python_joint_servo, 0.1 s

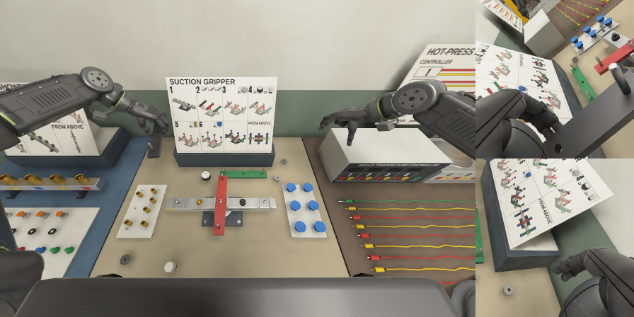R joints 76 76 -71 103 97 -60 -15, 513 -323 282, 0 0 -100, 77 64 0, 81, tips 13 -11 103, 20 89 104, 5 90 105, -9 34 56, -18 33 50. L joints 98 57 -105 76 131 -68 -71, 553 288 256, 0 0 -100, -17 99 0, 30, tips 12 -17 104, 19 -60 105, 4 -60 105, -8 -35 47, -18 -35 43. Torso joints 806. Base. Head 0 52. Camera 130 0 649, 61 0 -79, 0 -100 0
right.servo_j([1.330, 1.323, -1.245, 1.804, 1.693, -1.041, -0.261])
right.gripper.move(0.081)
right.move_thumb(0.013, -0.011, 0.103)
right.move_index(0.020, 0.089, 0.104)
right.move_middle(0.005, 0.090, 0.105)
right.move_ring(-0.009, 0.034, 0.056)
right.move_little(-0.018, 0.033, 0.050)
left.servo_j([1.712, 0.987, -1.832, 1.330, 2.293, -1.181, -1.236])
left.gripper.move(0.030)
left.move_thumb(0.012, -0.017, 0.104)
left.move_index(0.019, -0.060, 0.105)
left.move_middle(0.004, -0.060, 0.105)
left.move_ring(-0.008, -0.035, 0.047)
left.move_little(-0.018, -0.035, 0.043)
torso.move(0.806)
base.move(0.000, 0.000, 0.000)
head.move(-0.002, 0.909)

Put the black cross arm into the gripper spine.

right.move_thumb(0.013, -0.010, 0.103)
right.move_little(-0.018, 0.033, 0.051)
left.servo_j([1.720, 1.007, -1.834, 1.372, 2.283, -1.169, -1.216])
left.gripper.move(0.015)
left.move_thumb(0.014, -0.046, 0.094)
left.move_index(0.018, -0.045, 0.101)
left.move_middle(0.004, -0.045, 0.100)
head.move(0.001, 0.907)
